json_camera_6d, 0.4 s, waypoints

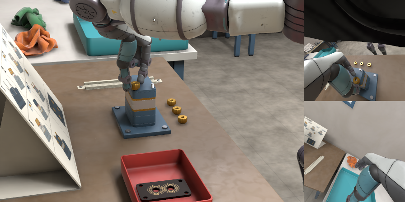R 56 -595 1699, -1 92 40, -99 4 -12, 119, tips 21 -14 152, 30 130 154, 6 130 155. L -43 -51 1233, 0 92 40, -55 33 -77, 19, tips 21 -30 153, 23 -84 155, 9 -55 85. Camera 585, 1 -92 -40
{"right": {"position": [0.056, -0.595, 1.699], "rotation": [0.130, 0.400, -0.907, -0.991, 0.040, -0.124], "gripper": 0.119, "thumb": [0.021, -0.014, 0.152], "index": [0.030, 0.130, 0.154], "middle": [0.006, 0.130, 0.155]}, "left": {"position": [-0.043, -0.051, 1.233], "rotation": [0.836, 0.220, -0.503, -0.549, 0.332, -0.767], "gripper": 0.019, "thumb": [0.021, -0.030, 0.153], "index": [0.023, -0.084, 0.155], "middle": [0.009, -0.055, 0.085]}}

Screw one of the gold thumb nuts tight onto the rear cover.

{"right": {"position": [0.056, -0.595, 1.699], "rotation": [0.130, 0.400, -0.907, -0.991, 0.040, -0.124], "gripper": 0.119, "thumb": [0.021, -0.014, 0.152], "index": [0.030, 0.130, 0.154], "middle": [0.006, 0.130, 0.155]}, "left": {"position": [-0.045, -0.050, 1.230], "rotation": [0.999, 0.029, -0.045, -0.053, 0.403, -0.914], "gripper": 0.017, "thumb": [0.021, -0.032, 0.153], "index": [0.022, -0.083, 0.155], "middle": [0.009, -0.055, 0.090]}}
